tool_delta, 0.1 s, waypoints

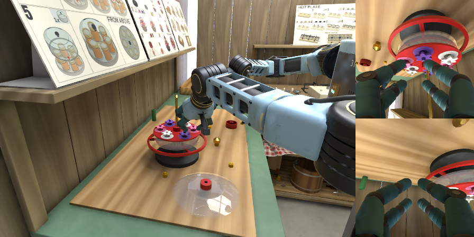R 96 281 847, -66 74 -7, 11 0 -99, 8, tips 19 -12 131, 19 12 131, -19 12 131, -19 -12 131. L 41 259 633, -14 74 66, -98 -1 -20, 26, tips 19 21 132, 19 -21 131, -19 -21 131, -19 20 131. Base. Camera 427, 0 36 93, 100 1 0

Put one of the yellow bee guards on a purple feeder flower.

R501500500500500500501t500500500i500500500m500500500r500500500 L557428508518500518499t500501500i500500500m500500500r500500500 B500500500
